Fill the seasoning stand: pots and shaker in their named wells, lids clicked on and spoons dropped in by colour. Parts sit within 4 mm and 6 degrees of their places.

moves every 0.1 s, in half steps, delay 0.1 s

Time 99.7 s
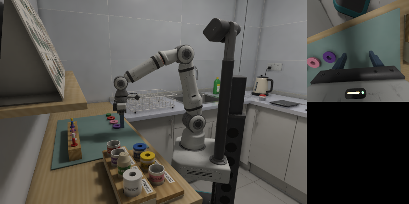C515 R454594485500600499520499402070e537498502

R450524601
R454526595
R463526574
R476524549
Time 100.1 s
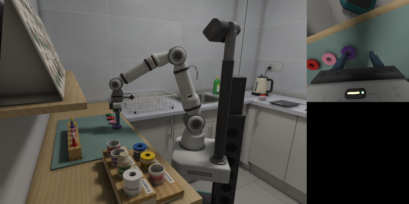C515 R445599505500600499520499402070e528501507

R489516524
R495506507
hold
hold
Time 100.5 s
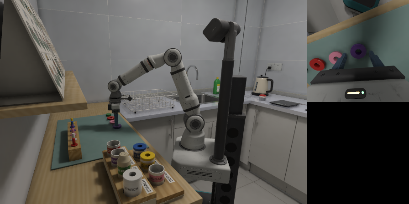C515 R442602510500600499520499402070e525502507

R501514498
R502528497500500500475
R502528497
R501518498
